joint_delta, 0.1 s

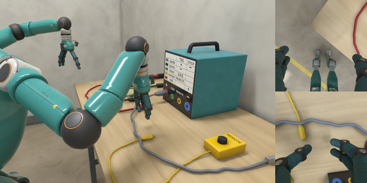R joints -9 71 66 114 -96 115 136, 294 -569 88, 14 -5 -99, 65 76 6, 38, tips 0 -28 146, 12 27 147, -12 27 147. L joints 125 51 -73 92 -75 97 -19, 508 62 139, 0 0 -100, 0 -100 0, 126, tips 0 75 145, 12 -74 147, -12 -74 147. Torso joints 386. Base. Camera -274 -884 410, 80 49 -35, 52 -86 0

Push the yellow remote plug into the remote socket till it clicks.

R387445589528527480462501t500500500i500500500m500500500 L498499499500499498500500 T502 B500500500
